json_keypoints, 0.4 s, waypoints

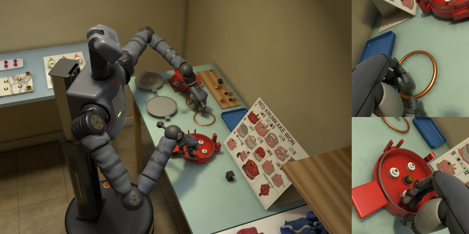R 437 -20 59, 2 -2 -100, 57 82 -1, 15, tips 15 32 125, 24 62 125, 7 62 125, -10 41 64, -22 39 57. L 441 331 39, 0 0 -100, -86 50 0, 13, tips 17 -27 106, 17 -67 108, 6 -44 74, -10 -40 66, -21 -39 59. Base. Camera 559 -1181 1295, -11 74 -66, 98 18 4
{"right": {"points": [435.2, -17.2, 178.5, 427.3, -34.3, 58.7, 447.4, -5.3, 58.4], "thumb": [15.1, 31.6, 124.5], "index": [23.9, 62.0, 125.2], "middle": [6.6, 61.8, 124.8], "ring": [-9.7, 40.6, 64.1], "little": [-21.5, 39.0, 57.0]}, "left": {"points": [441.0, 330.9, 158.9, 426.2, 339.7, 39.0, 455.0, 323.0, 38.8], "thumb": [16.9, -26.9, 106.5], "index": [17.3, -66.5, 107.7], "middle": [6.3, -43.8, 74.2], "ring": [-10.3, -39.9, 65.8], "little": [-21.4, -38.9, 59.2]}, "base": [0.0, 0.0, 0.000]}

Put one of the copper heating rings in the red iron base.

{"right": {"points": [438.7, -91.1, 206.4, 428.4, -106.8, 86.6, 452.6, -81.3, 86.3], "thumb": [15.1, 31.5, 124.6], "index": [23.7, 62.2, 125.3], "middle": [6.8, 62.0, 124.5], "ring": [-9.7, 40.3, 65.9], "little": [-21.3, 39.0, 59.5]}, "left": {"points": [440.3, 331.2, 155.3, 427.3, 339.1, 35.3, 453.3, 324.1, 35.2], "thumb": [17.4, -28.1, 106.2], "index": [18.3, -61.0, 106.9], "middle": [6.3, -43.9, 73.2], "ring": [-10.3, -40.9, 65.3], "little": [-21.0, -38.9, 59.3]}}
